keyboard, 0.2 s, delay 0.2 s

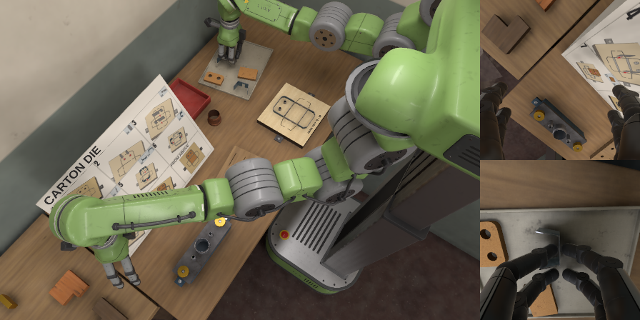R -33 951 856, 0 100 0, 39 0 92, 4, tips 18 -10 146, 18 10 146, -18 10 146, -18 -9 147. L -264 815 159, 0 100 0, -18 0 98, 126, tips 18 74 147, 18 -74 147, -18 -74 147, -18 74 147. Base. Camera 979, 0 90 43, 100 0 0

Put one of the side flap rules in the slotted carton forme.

R> a1 r6 x4 thumb 0 2 -1 index 0 -2 -2 middle 0 -4 -1 ring 0 3 -2
